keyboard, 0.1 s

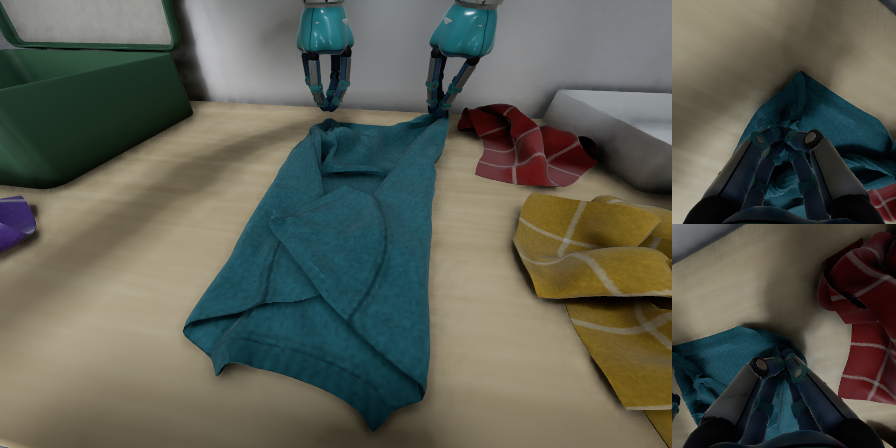R 174 122 437, -5 99 13, 27 14 -95, 0, tips 0 -1 123, 6 0 128, 0 10 129, -6 0 127. L -14 124 453, 2 100 5, 45 -5 89, 0, tips 0 4 123, 5 0 124, 0 -5 121, -6 0 124. Base. Head 5 42. Camera 982, 0 67 74, 100 0 0

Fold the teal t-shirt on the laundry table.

L> f1 thumb 0 7 3 index 8 0 5 middle 0 -7 4 ring -7 0 5
